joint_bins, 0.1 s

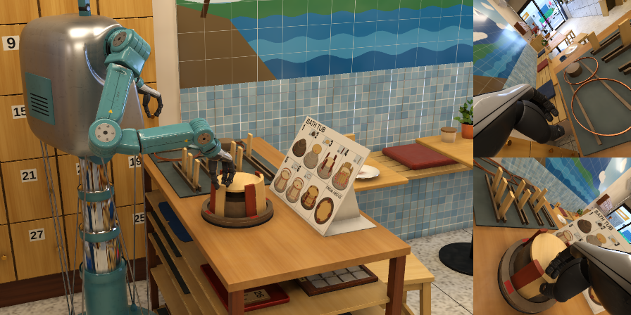R joints -42 17 42 121 56 -62 -35, 198 -449 132, -3 -2 -100, 99 12 -3, 20, tips 15 29 124, 21 64 126, 4 64 125. L joints 29 55 -49 111 31 -59 44, 450 266 176, 0 0 -100, -99 15 0, 20, tips 15 -29 125, 21 -64 126, 4 -64 125. Torso joints 500. Base. Camera -1007 -1823 864, 64 69 -33, 73 -68 -1

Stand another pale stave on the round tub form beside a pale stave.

128 129 130 134 127 124 135 80 128 128 128 128 128 128 128 128 128 128 128 128 128 128 128 128 52 128 128 128 128 128 128 128 128 128 128 128 128 128
